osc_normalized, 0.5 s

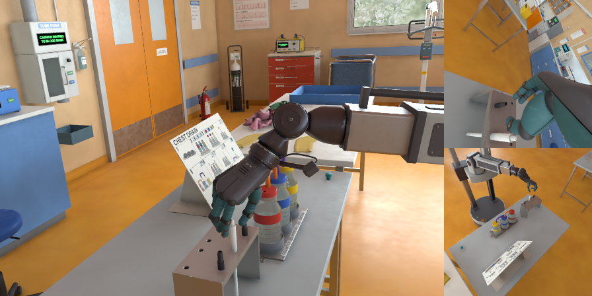R 627 365 999, 30 -5 -95, 27 96 3, 36, tips 15 22 122, 23 73 123, 7 73 123, -8 32 79, -18 32 70. Base. Camera 228 927 1374, 57 -77 -30, -82 -58 -6

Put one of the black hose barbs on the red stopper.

[0.071, 0.109, -0.166, -0.044, -0.001, 0.107, 0.23, 0.000, 0.000, 0.000, 0.000, 0.000, 0.000, 0.000, 0.000, 0.000, 0.000, 0.000, 0.000, 0.000, 0.000, 0.000, 0.000, 0.000, 0.000]
